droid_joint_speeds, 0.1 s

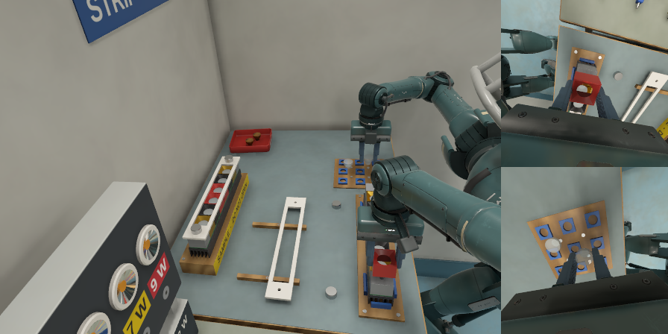R joints 131 86 -112 131 -76 103 140, 304 -344 60, 0 -1 -100, -100 8 -1, 28. L joints 147 34 -120 122 -48 75 155, 325 118 121, 1 -1 -100, 100 -7 1, 42. Torso joints 220. Base. Camera 440 645 715, 19 -81 -56, -98 -15 -12

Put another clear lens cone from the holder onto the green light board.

[0.00, -0.73, 0.25, 0.00, 0.50, -0.20, 0.68, 0.80, 0.00, 0.00, 0.00, -0.01, 0.00, 0.00, 0.00, 0.71, 0.000, 0.000, 0.000, 0.00]
